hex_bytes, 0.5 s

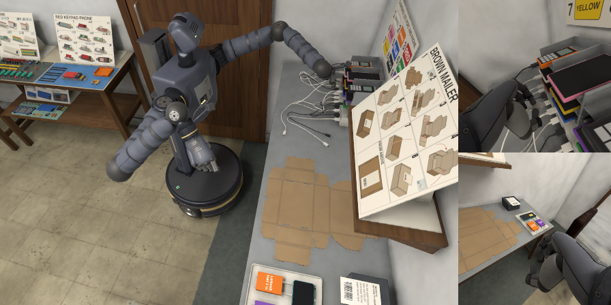R -93 764 573, 32 94 10, 30 0 -95, 13, tips 17 28 106, 17 67 108, 6 43 74, -10 40 66, -22 39 60. L 471 891 1151, 39 92 2, -20 11 -97, 2, tips 18 -34 106, 18 -57 109, 6 -45 63, -10 -43 55, -23 -42 51. Base. Camera 1804, -5 77 63, 100 6 0

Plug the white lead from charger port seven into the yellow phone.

800800800800800800DD68008008008008008008008008008008008008008008008837FA863800800800FFF7FA81980C7F37E780C8008008008008008008098007F0800800800
